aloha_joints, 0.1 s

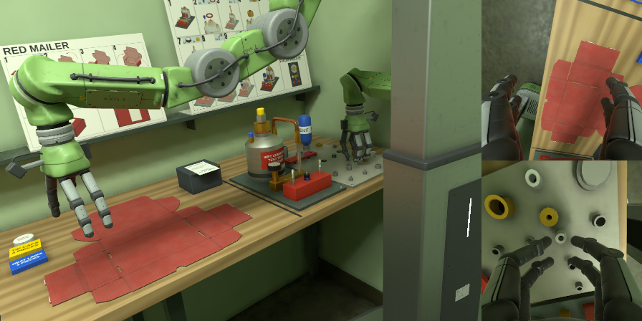R joints -21 -35 34 97 140 118 -14, 307 -107 38, 0 0 -100, -100 8 0, 27, tips 19 -22 147, 18 21 147, -18 21 147, -18 -21 147. L joints 91 35 24 42 135 127 -112, 72 763 179, 0 0 -100, 92 40 0, 126, tips 18 74 147, 18 -74 147, -18 -74 147, -18 74 147. Torso joints 823. Base. Camera -633 701 458, 88 -35 -31, -41 -91 -12
[1.585, 0.604, 0.426, 0.741, 2.358, 2.212, -1.961, 1.00, 0.018, 0.074, 0.147, 0.018, -0.074, 0.147, -0.018, -0.074, 0.147, -0.018, 0.074, 0.147, -0.372, -0.606, 0.588, 1.689, 2.448, 2.060, -0.245, 0.22, 0.019, -0.022, 0.147, 0.018, 0.021, 0.147, -0.018, 0.021, 0.147, -0.018, -0.021, 0.147, 0.823, 0.000, 0.000, 0.000]

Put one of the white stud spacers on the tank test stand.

[1.585, 0.604, 0.426, 0.741, 2.358, 2.212, -1.961, 1.00, 0.018, 0.074, 0.147, 0.018, -0.074, 0.147, -0.018, -0.074, 0.147, -0.018, 0.074, 0.147, -0.371, -0.586, 0.553, 1.666, 2.479, 2.003, -0.216, 0.22, 0.019, -0.022, 0.146, 0.018, 0.022, 0.147, -0.018, 0.021, 0.147, -0.018, -0.021, 0.147, 0.823, 0.000, 0.000, 0.000]
